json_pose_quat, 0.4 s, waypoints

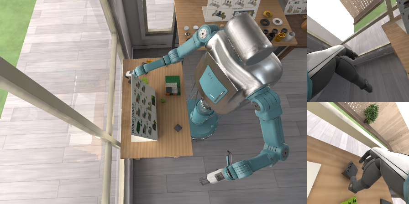R 512 -476 32, 0 0 -100, 63 -77 0, 34, tips 15 13 110, 15 81 111, 6 43 74. L 400 439 282, 0 0 -100, -100 0 0, 96, tips 15 12 123, 21 -106 124, 4 -106 125. Base. Camera 648 279 1332, -15 -34 -93, -89 45 -2
{"right": {"position": [0.512, -0.476, 0.032], "rotation": [0.002, 0.942, 0.335, 0.000], "gripper": 0.034, "thumb": [0.015, 0.013, 0.110], "index": [0.015, 0.081, 0.111], "middle": [0.006, 0.043, 0.074]}, "left": {"position": [0.400, 0.439, 0.282], "rotation": [0.000, 0.707, -0.707, -0.001], "gripper": 0.096, "thumb": [0.015, 0.012, 0.123], "index": [0.021, -0.106, 0.124], "middle": [0.004, -0.106, 0.125]}, "base": [0.000, 0.000, 0.000]}

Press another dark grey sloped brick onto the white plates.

{"right": {"position": [0.522, -0.467, 0.021], "rotation": [0.002, 0.936, 0.352, 0.000]}}
